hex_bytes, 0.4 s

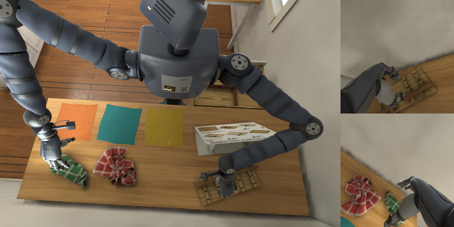R -431 705 45, 0 100 0, -6 0 -100, 96, tips 15 -12 123, 21 106 124, 4 106 125, -13 107 122, -28 104 102. L 256 858 -106, 0 100 0, -29 0 96, 34, tips 15 -22 124, 24 -71 125, 6 -71 125, -10 -40 66, -21 -39 60. Base. Camera 1202, 1 95 30, 100 -1 0

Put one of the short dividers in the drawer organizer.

8008008008008008000008008008008008008008008008008008008008008008008047F9ACB7FA7FC820A36800800800800800800800800800800800800800800800800800800
